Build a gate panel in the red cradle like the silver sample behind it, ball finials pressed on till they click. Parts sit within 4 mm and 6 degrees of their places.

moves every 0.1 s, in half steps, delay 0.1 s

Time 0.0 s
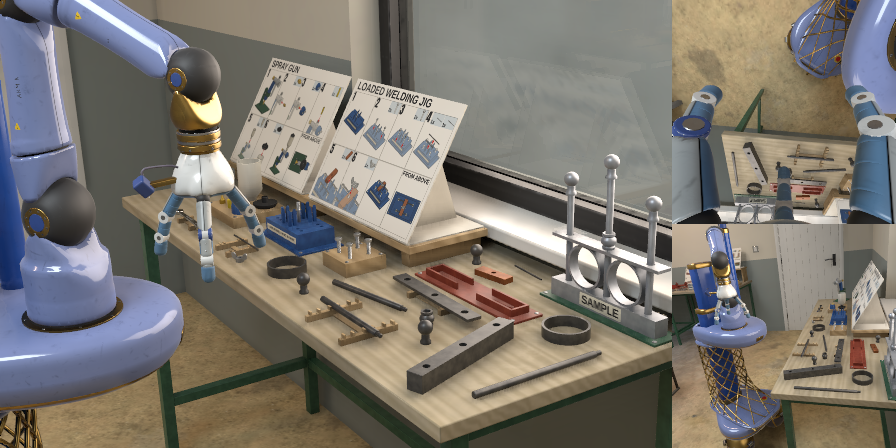C518 R447614581500600501490500600142t500418647i571541647m429541647e380524619

hold
Rt500506500i495497500m505497500
R502500501t500512500i490494500m510494500
Rt500511500i490494500m510494500
R502500501t500509499i491495499m509495499
Rt500506500i491495500m509495500
Rt500505500i490495500m510495500
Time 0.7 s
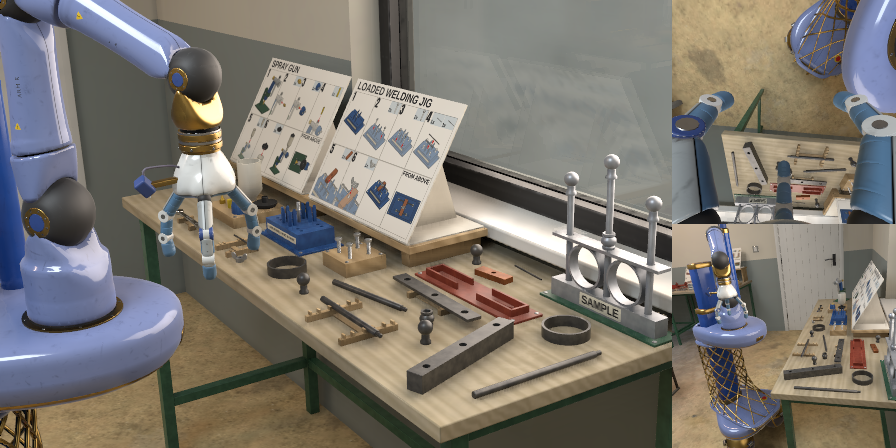C518 R447614581500600501490500600116t500433647i557533647m443533647e381524619

Rt500506500i490494500m510494500
Rt500507500i490494500m510494500
R500498500t500508500i490494500m510494500
R500488500t500508500i490494500m510494500e500488500
R500470500t500508500i491495500m509495500e500470500
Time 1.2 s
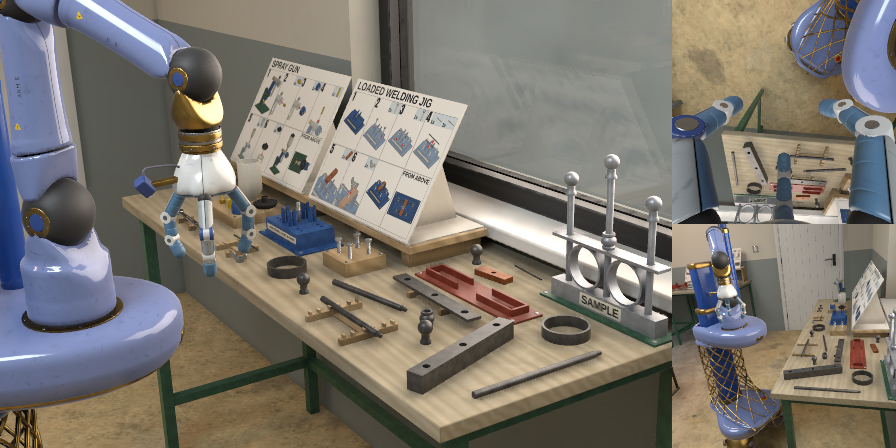C518 R447613581500600500490500600087t500443647i542524647m458524647e381524619

R500458500t500508500i496498500m504498500e500458500
R500456500t500509500i497498500m503498500e500456500
R500464500t500510500e502462499
R500478500t500503500i493496499m507496499e502476499
Rt500510498i484491496m516491496
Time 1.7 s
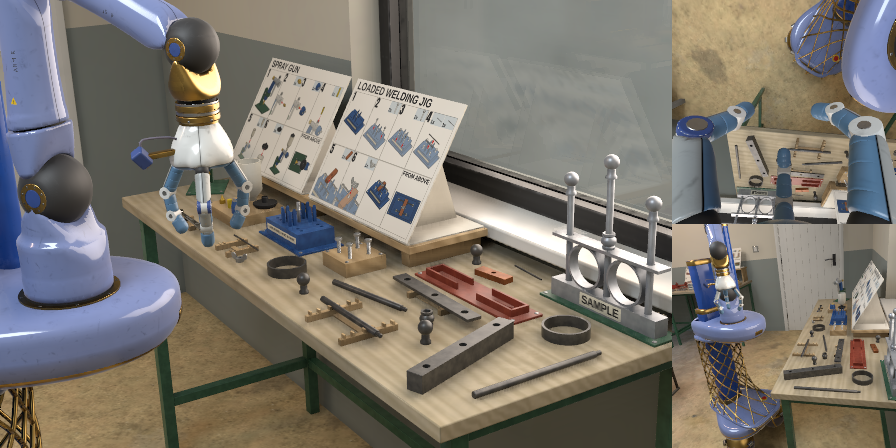C518 R447603581500600501490500600069t500456647i536521647m464521647e381514619

Rt500503499i497499499m503499499
Rt500501500i505503501m495503501
hold
hold
B503500504
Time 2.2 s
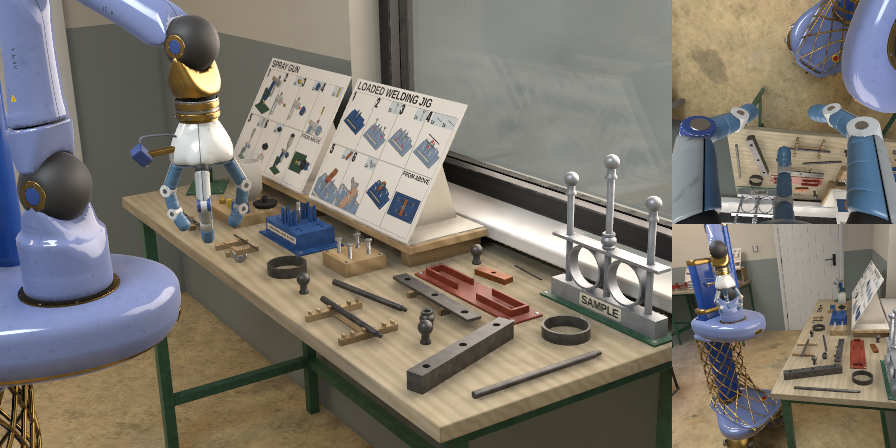C518 R447603581500600501490500600067t500458646i536521647m464521647e381514619

B510499513
B519498526
B527498538
B535498548
B540497556
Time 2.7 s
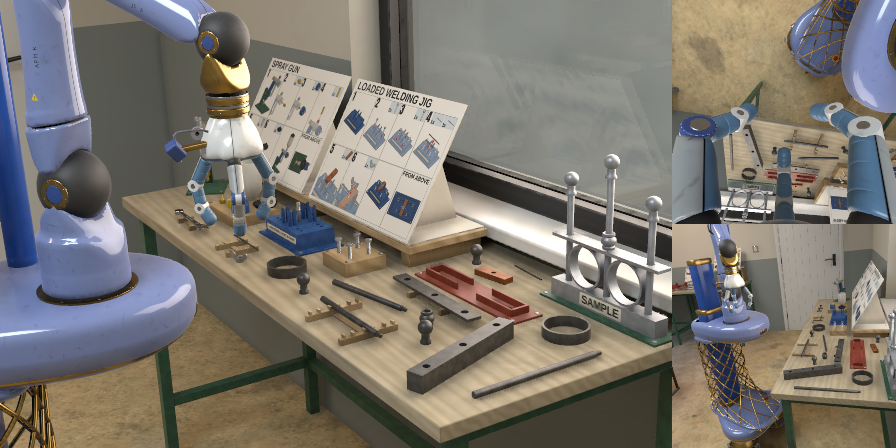C518 R462603590500600501479499598068t500458646i536521647m464521647e392514621

B544497561
B545497562
B543497559
B539498553
B533498546
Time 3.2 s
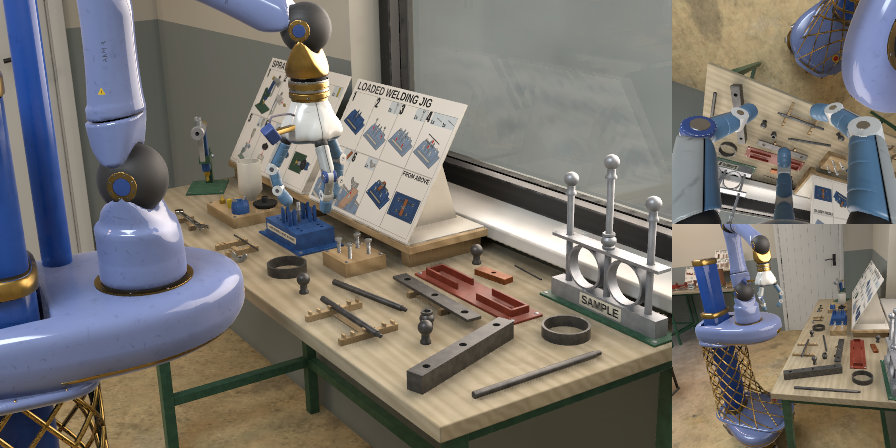C518 R488603613500600501459499591068t500458646i536521647m464521647e413514628

B525498535
B516498522
hold
hold
hold
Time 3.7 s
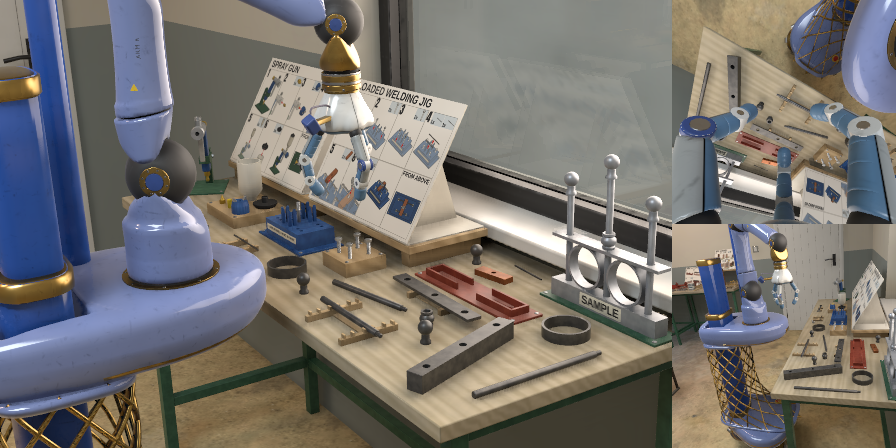C518 R495603622500600501453500588068t500458646i536521647m464521647e419514631

hold
hold
R502502499
R513508496498498501500
R535518492498494501500
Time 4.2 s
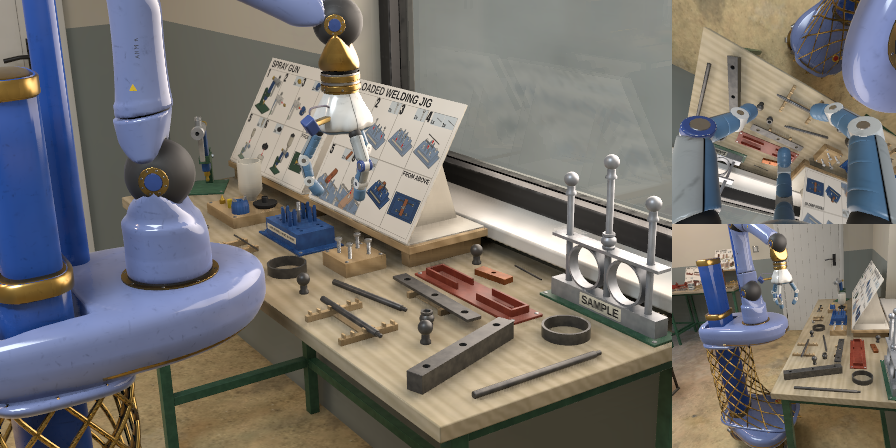C518 R496604621500600500452500588068t500458646i536521647m464521647e421514631

R559534489496488501500
R575552484496484499500
R588570480496482499500
R592584479498480499500e618528484
R592598479499480498500e620540475
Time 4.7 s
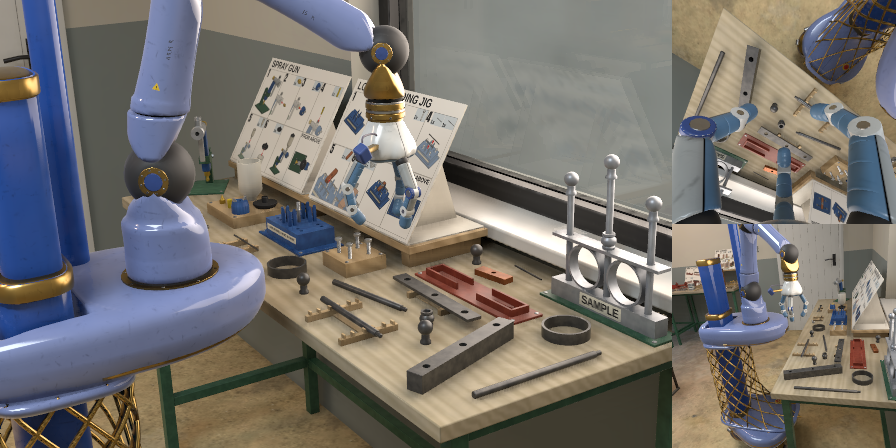C518 R516619617499600497440502580068t500458646i536521647m464521647e447518629

R586606481501480498500e615550472
R575608484501480498500e602556472
R561600486503482497500
R545584491505486496500
R529560493503492497500
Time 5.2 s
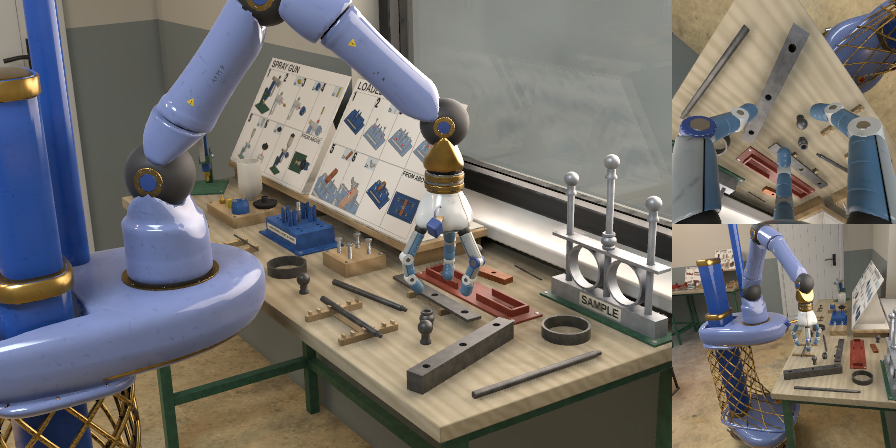C518 R535645613498600500428499569068t500458646i536521647m464521647e473532621

R516534497501496496500
R504512499
hold
hold
hold
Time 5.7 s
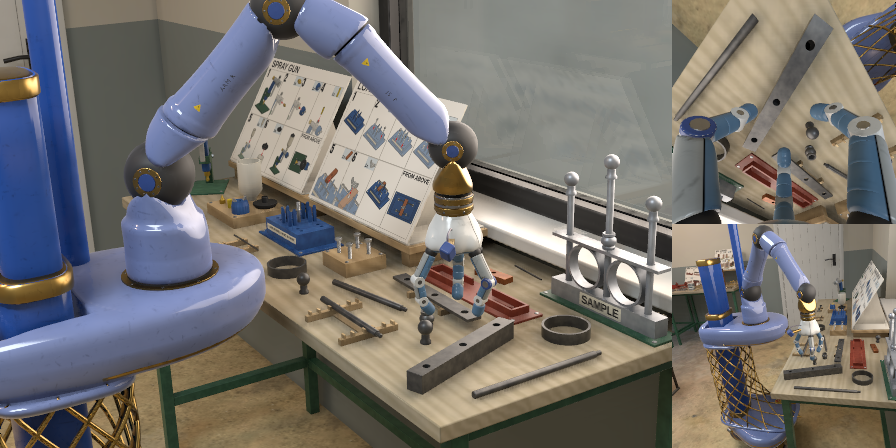C518 R537650612500600500426500568068t500458646i536521647m464521647e476534620

R502516499
R505534496
R507552496500498500500
R505562496
R504564499
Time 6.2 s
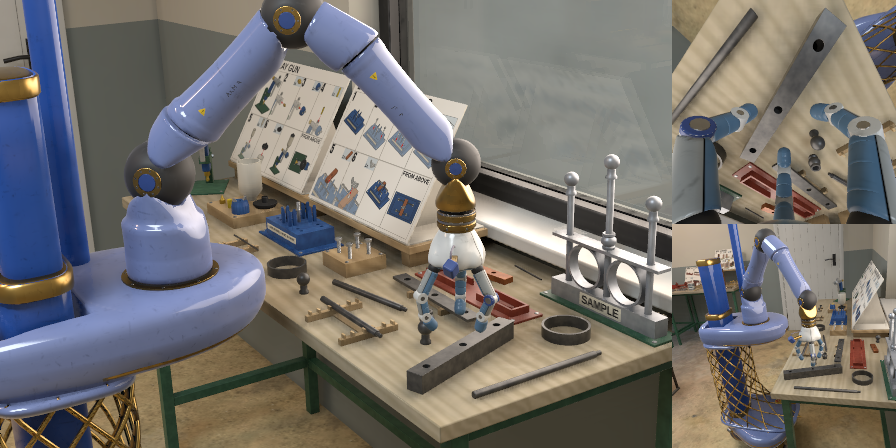C518 R538660612500600500426500567068t500458646i536521647m464521647e481540619

R502558499
R500540500
R500526500
R500512500
R500504500
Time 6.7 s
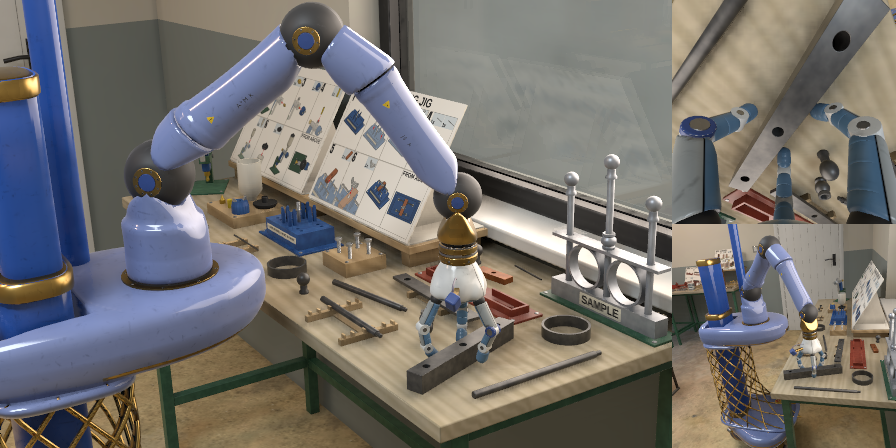C518 R538670611500600500426500567068t500458646i536521647m464521647e486545618

hold
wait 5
Rt500513501i492495501m508495501
Rt500510503i492495502m508495502
Rt500511502i492495501m508495501
Rt500513500i491495500m509495500
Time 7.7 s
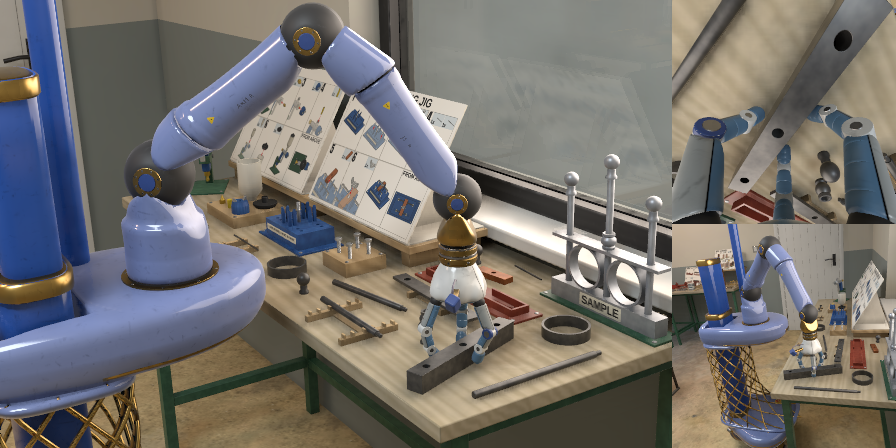C518 R538670611500600500426500567051t500468649i530517648m471517648e486545618

Rt500516498i490494499m510494499
Rt500516497i490494498m510494498
Rt500517496i490493498m510493498
Rt500518496i491492498m509492498
Rt500518495i493491498m507491498
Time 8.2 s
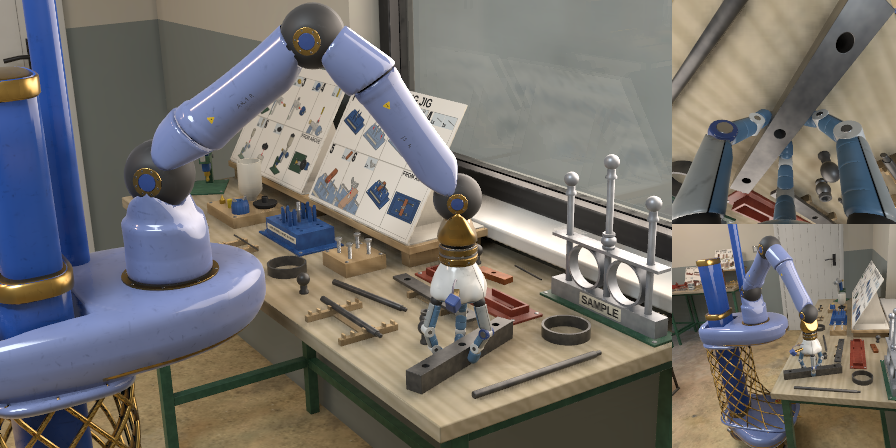C518 R538670611500600500426501567037t500476650i522517649m478516649e486545618

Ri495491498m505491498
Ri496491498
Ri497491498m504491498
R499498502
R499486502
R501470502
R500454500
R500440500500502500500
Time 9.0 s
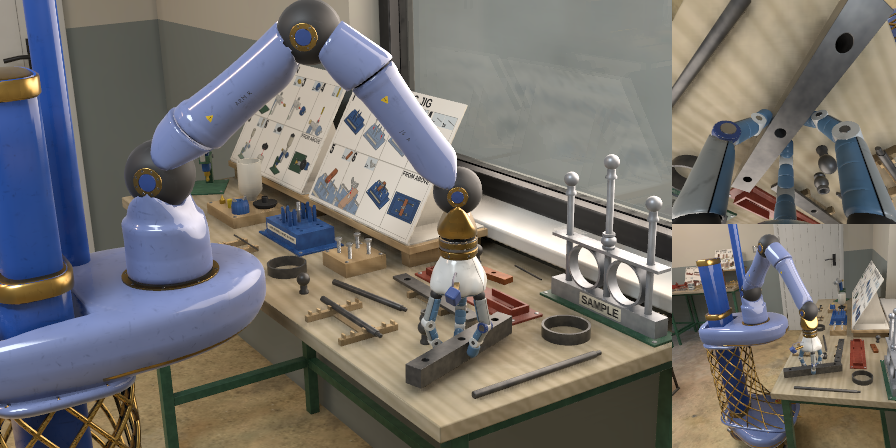C518 R538665612500600500426500567037t500476651i522517649m478517649e484542618

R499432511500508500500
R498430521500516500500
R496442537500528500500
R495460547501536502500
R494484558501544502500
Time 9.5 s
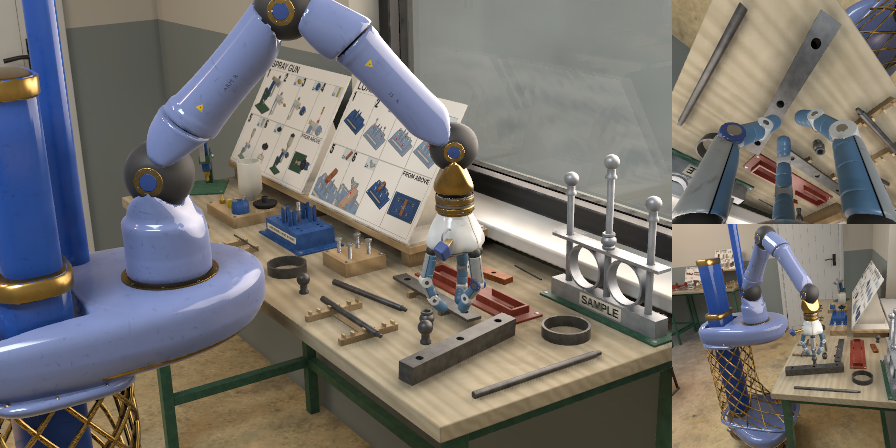C518 R537650619500600500440500580018t500492645i520509647m481508647e476534624

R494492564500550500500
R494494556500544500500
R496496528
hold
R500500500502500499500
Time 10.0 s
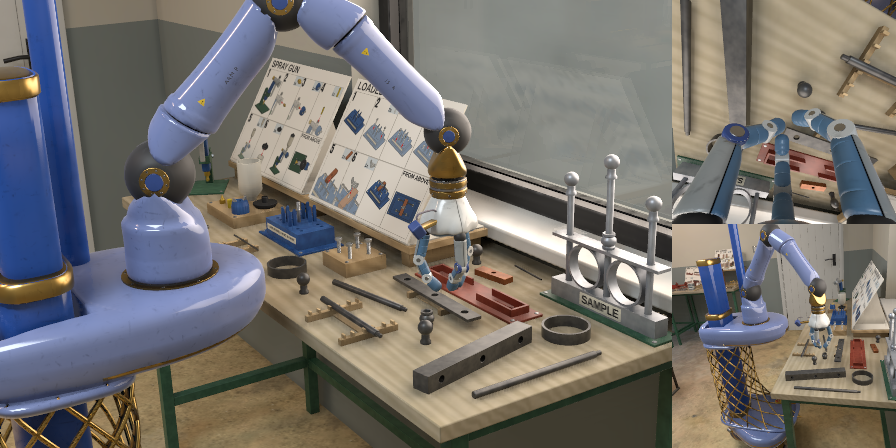C518 R536648629500600500465500594016t500493645i519508647m482508647e475533631

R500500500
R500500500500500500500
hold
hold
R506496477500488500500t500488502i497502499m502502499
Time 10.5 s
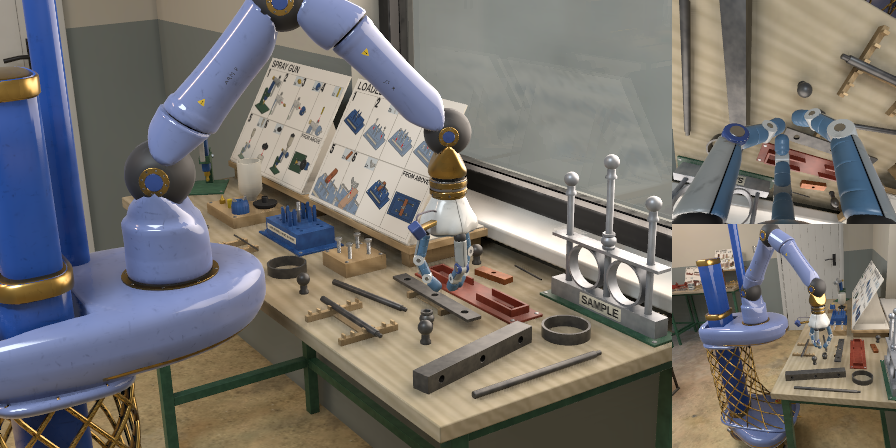C518 R536648629500600500465500594016t500493645i519508647m482508647e475533631

R515492452500476500500t500483502i502504499m497505499
R521488431500466500500t500479502i507507500m492507500
R524486420500460500500t500481500i513508500m486509500
R523486424500462500500t500482500i516509500m484509500
R518488440500472500500t500487500i512507500m488507500
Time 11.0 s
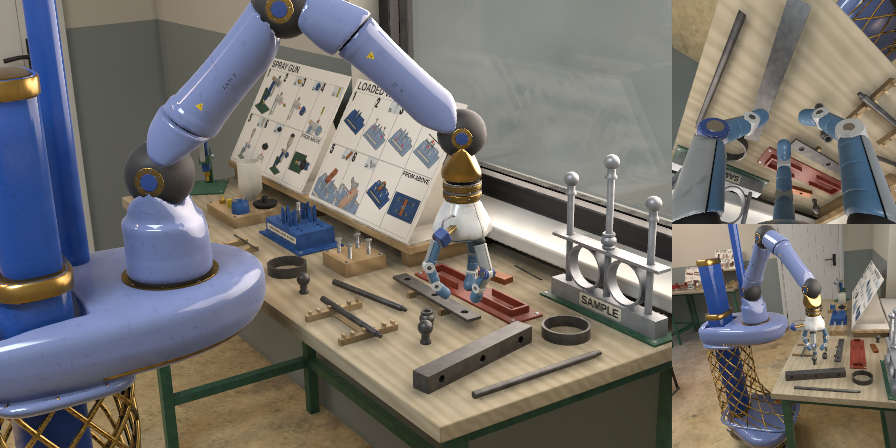C518 R542645612500600500439500579051t500466647i529516647m471517647e477535621

R509494468500484500500t500492500i508505500
hold
Rm498501500
hold
Rt500495500i492495500m508495500
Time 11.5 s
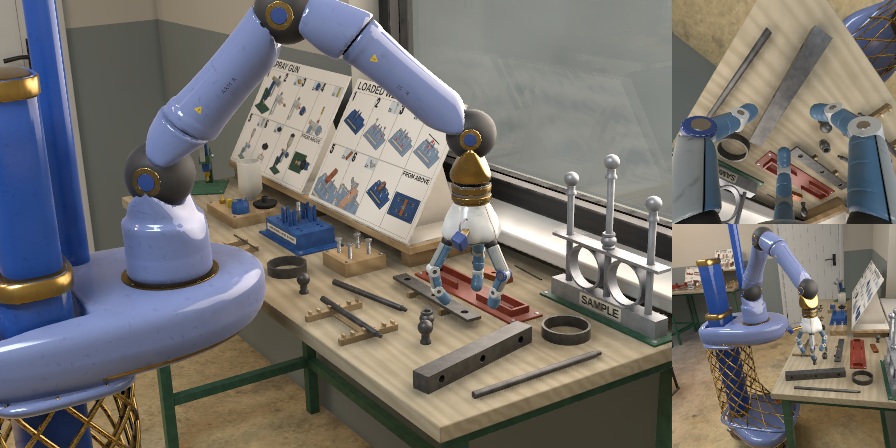C518 R543645608500600500434500575068t500458647i536521647m464521647e477536618

Rm508495500
hold
hold
hold
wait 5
R497520505
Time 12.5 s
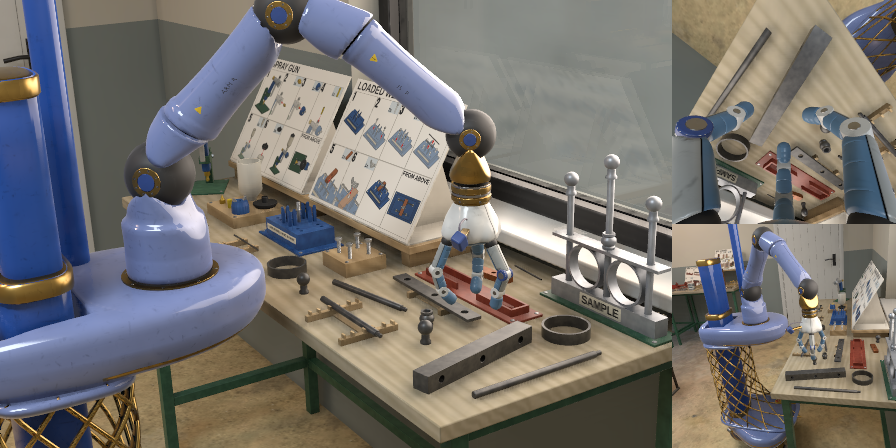C518 R543645608500600500434500575058t500453647i528516647m472516647e477536618

R497540509498498499500
R495556512
R495564510
R496568507
R501564502
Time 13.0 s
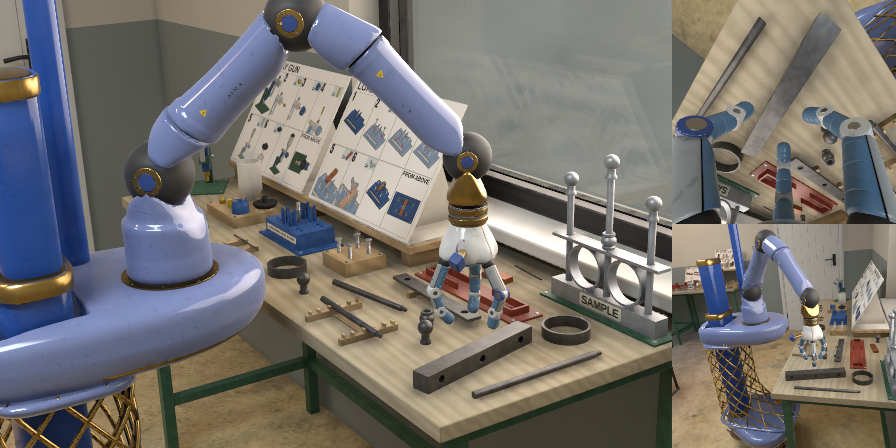C518 R542658610500600499433501574058t500453647i528516647m472516647e483541618

R500552500
R499536498
R501518498
R505506494
hold
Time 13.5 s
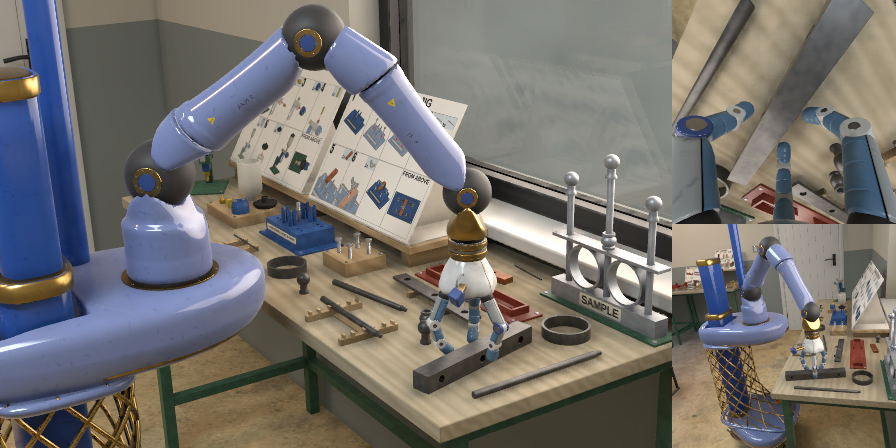C518 R542668610500600499433501574058t500453647i528516647m472516647e487546617

hold
hold
Rt500515501
Rt500509503
Rt500512502
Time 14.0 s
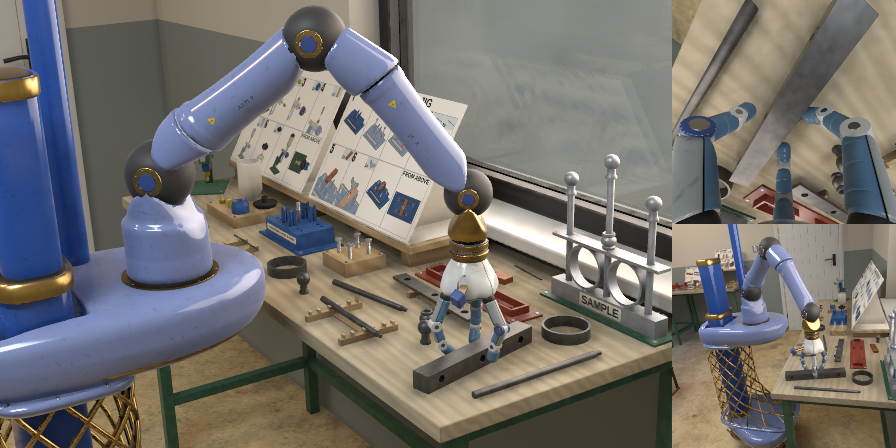C518 R542668610501600499433501574052t500463648i528516647m472516647e487546617

Rt500514500
Rt500516499
Rt500516498
Rt500517497
Rt500518496i499498500m501498500
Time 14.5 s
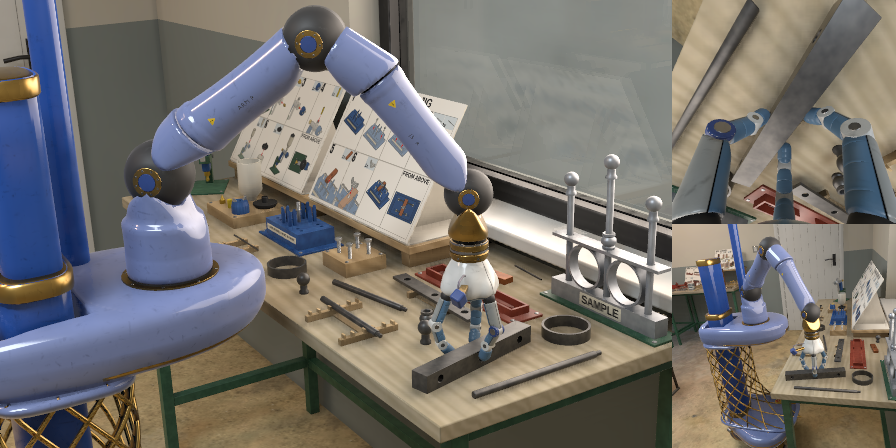C518 R542668610501600499433501574046t500475650i528519647m472518647e487546617

Rt500518495i499494499m501496499
Rt500516495i499490499m502492499
Ri498486498m502488498
Ri497484497m502485497
R500498500
R500484500
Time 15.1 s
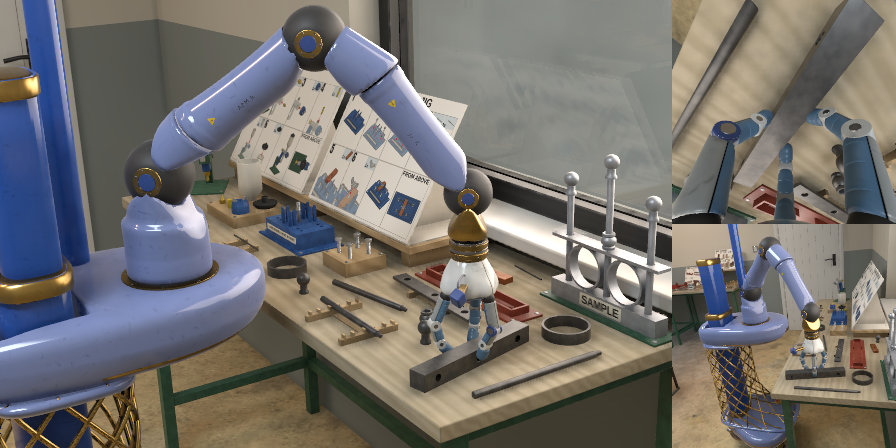C518 R542668610501600499433501574045t500476650i528519647m472518647e487546617

R502466499
R502448499497500497500
R501436498492502494500
R501452496485504490500
R502476493476504484500
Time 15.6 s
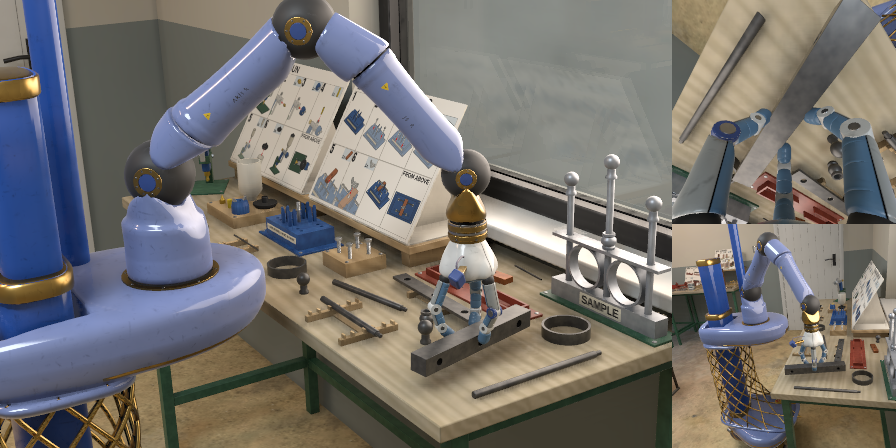C518 R543657609504600495434506575045t500475651i528517647m472517646e481539621

R502498493473504479500
R500510494472506477500
R500516492470506476500
R500518494470506476500
R499514496472506477500
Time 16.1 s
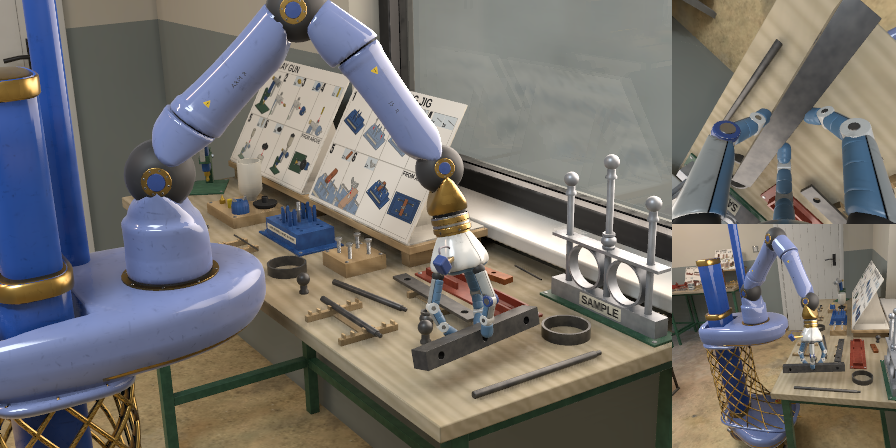C518 R543659606521593470442536573045t500475651i528517647m472517646e481539642

R496510495474504476500
R496510499475502478500
R493510506473502479500
R495512510471502481500
R495512510471500481500
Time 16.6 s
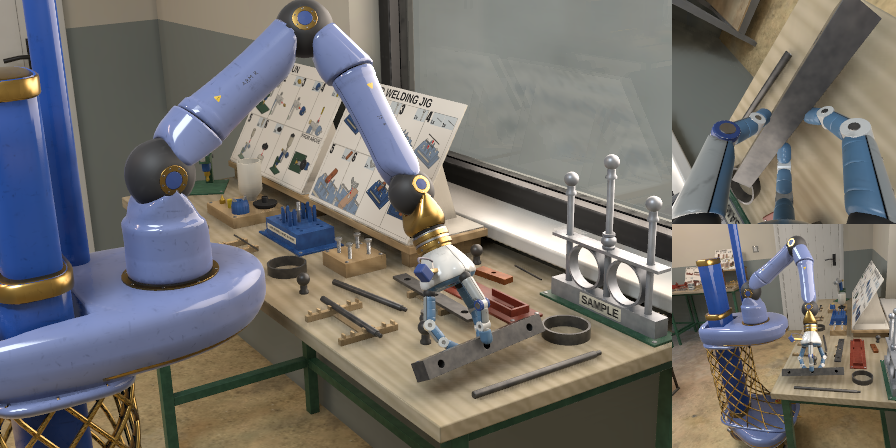C518 R543663606537579451453562564044t500475651i528517647m472517646e480555675

R494512508473500481500
R494510508476500482500
R495504506484500488500
Ri500498500m501499500
Ri500497500
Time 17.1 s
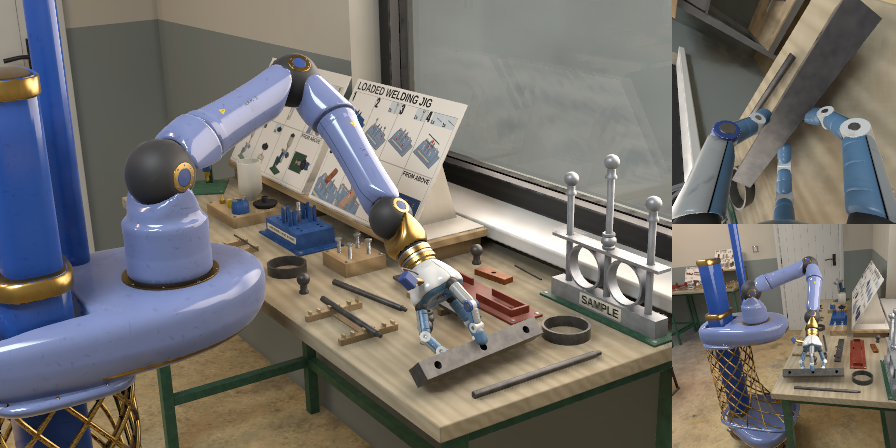C518 R542666607546564438462577551044t500475651i528517647m472517646e473576695

Ri500495499m501496500
Ri499488498m501488500
Ri496484497m503485499
R498498499i493482496m505483497
R497498497
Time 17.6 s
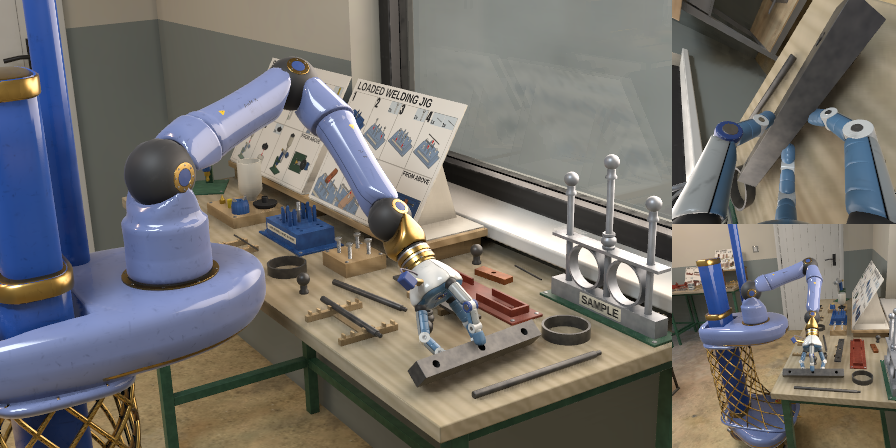C518 R542666607546563438462577551045t500479650i529521647m473522648e473576695

hold
hold
hold
R502496499497500497500
R503496495494500495500
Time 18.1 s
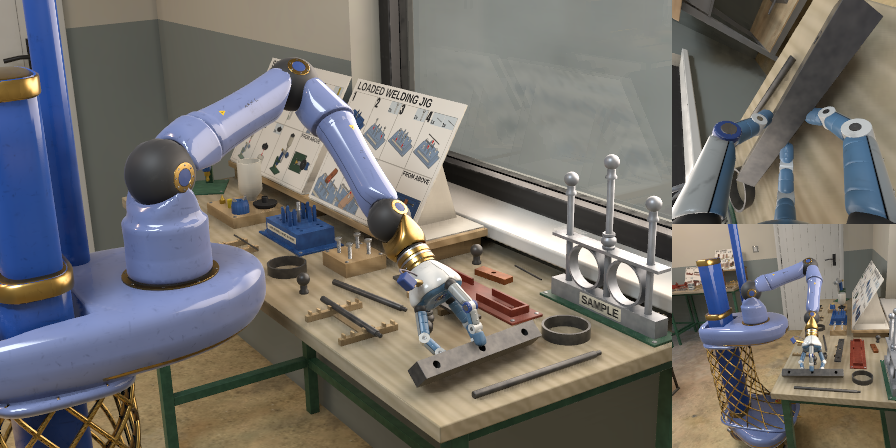C518 R542666606546563437463578551044t500477651i528519647m473520647e473577696

R504496493492498494500
R503498491491498492500
R504500493491500492500
R504500493492500494500
R503500497494500495500
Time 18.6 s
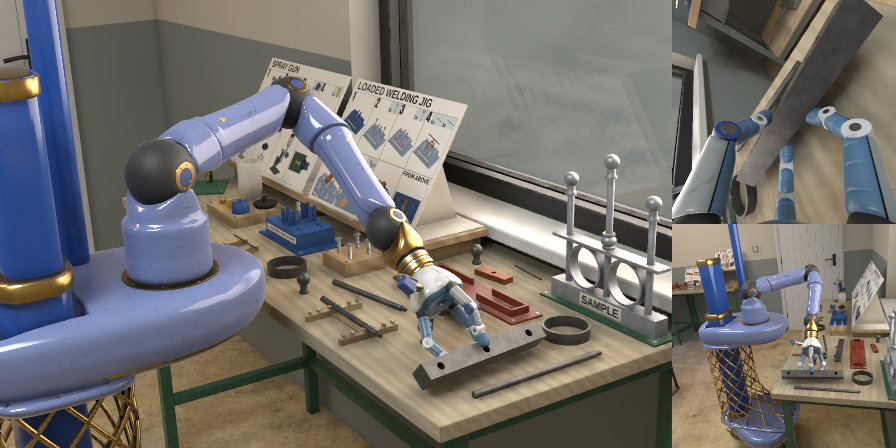C518 R544666604550556433467583545044t500477651i528519647m473520647e472587699

R500502500494500495500
R498504501
R498504501
R498504501
R498504501
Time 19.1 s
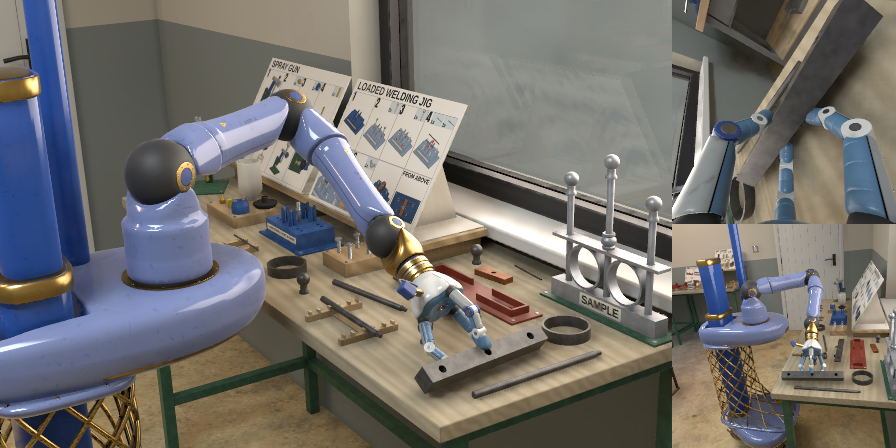C518 R544668604551553432468585543044t500477651i528519647m473520647e470592701

R498504501
R500504500
R501504502
R498496501
R500496500
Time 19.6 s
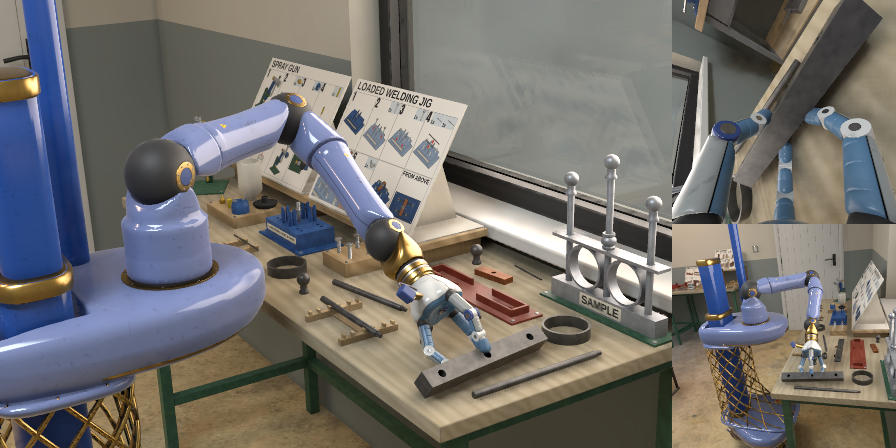C518 R543669604551553432469585543044t500476651i528518647m473518647e470593701

hold
hold
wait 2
Rt500502499i506504500m494504500
Rt500501500i511506500m489506500
Rt500501500i511506500m489506500
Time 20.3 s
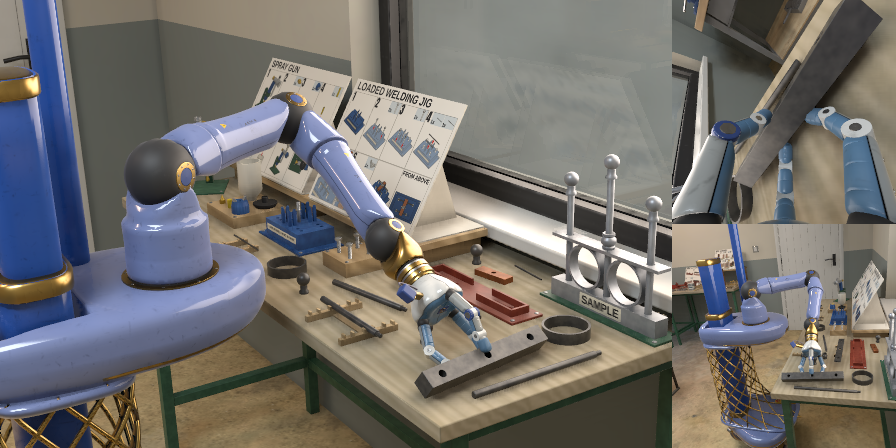C518 R544668604551553432469585543050t500476651i531522647m469522647e470593701

Rt500500501i513504500m487504500
Ri513504499m487505499
Ri512505499m489504500
Ri507504500m495504501
hold
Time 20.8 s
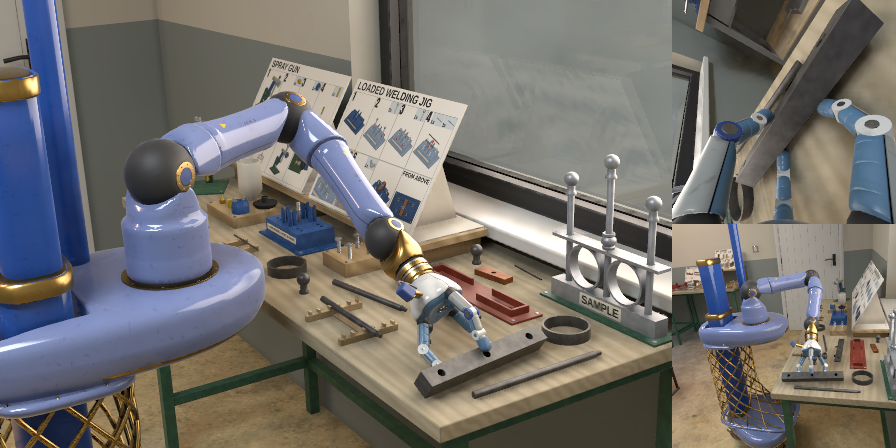C518 R543668604551553432469585543067t500476652i546525646m458524647e470593701

R501502502
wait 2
R498506501i493499500m505499500
R497506503i498500500m502500500
R495504506503500503500t500499500i501501500m500501500
R494502508506500505500t500499500i504503500m498503500
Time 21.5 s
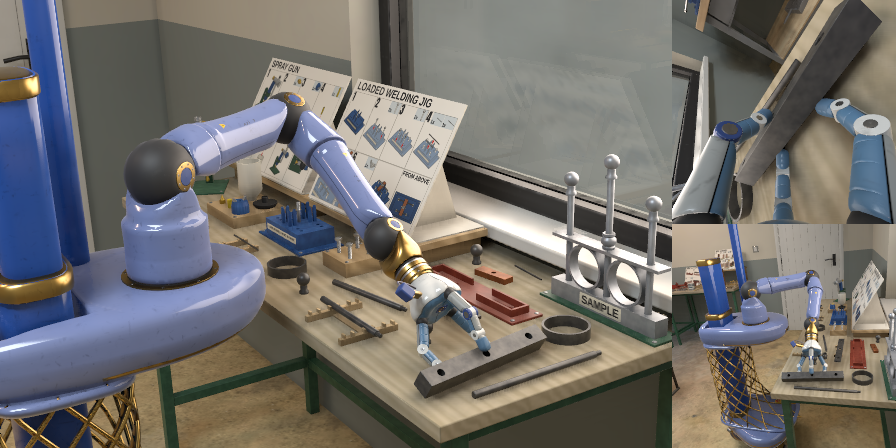C518 R543668605551554433468584543064t500475652i544523646m459521647e470592701

R494502508511500507500t500498500i505503500m496504500
R494502508511500509500t500497499i505504500m495504500
R493502506514502511500t500495498i507507500m492507500
R491500511516502512500t500490497i513512500m486512500
R491494511519500515500t500483496i519517499m480517498
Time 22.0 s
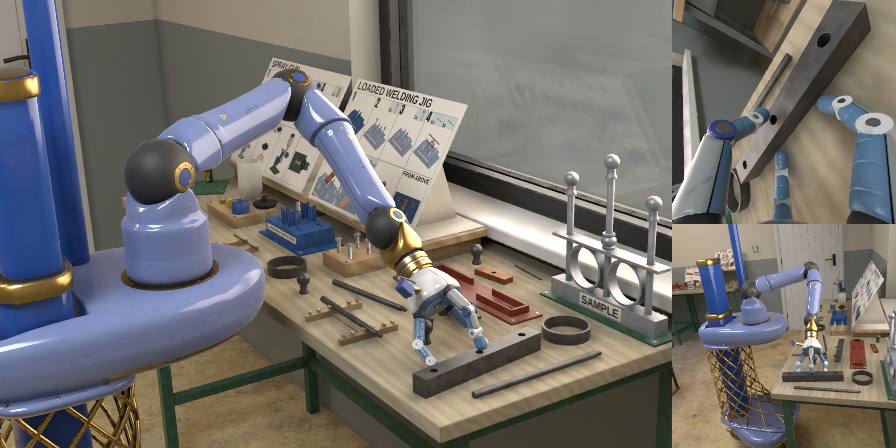C518 R541668607546564438462577552075t500469650i550523647m454522647e474577695

R491492511522500518500t500481497i520518498m479518497
R494482508527500519500t500485498i517517496m482517496
R496472507526500517500t500493499i512515496m487515496
R501474502516500512500i502506499m498506499
Ri492495502m508495502
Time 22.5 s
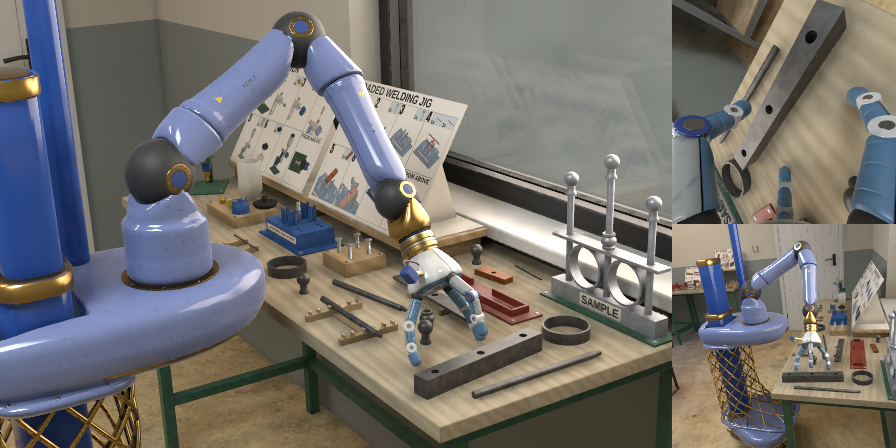C518 R539664610536580452453560565126t500450647i571544644m432542644e478551673

Ri488491503m512491503
Ri489491502m511491502
Rt500501500i492494501m508494501
Ri494496500m506496500
Ri495497500m505497500
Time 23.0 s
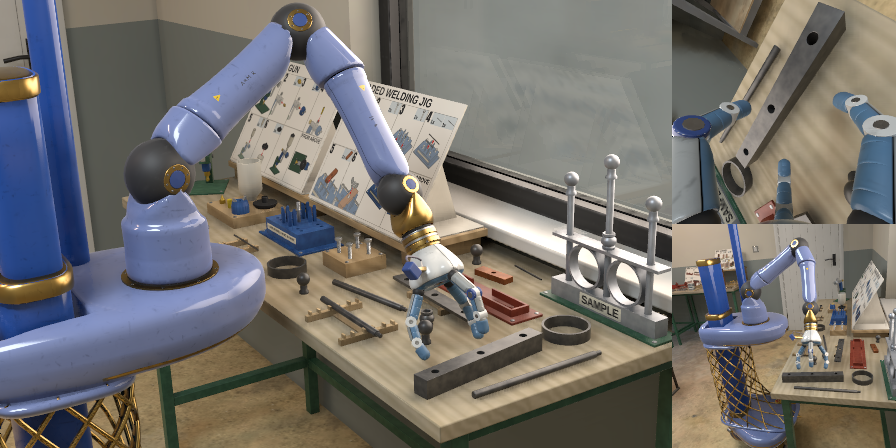C518 R539663610535581452452559565102t500451647i557533647m446532646e478550672

Ri496497500m504497500
Rt500499500i496498500m504497500
Ri496498500m504497500
Ri496498500m505497500
Ri496497500m505498500
Ri496497500m504498500
Ri495497500m504498500
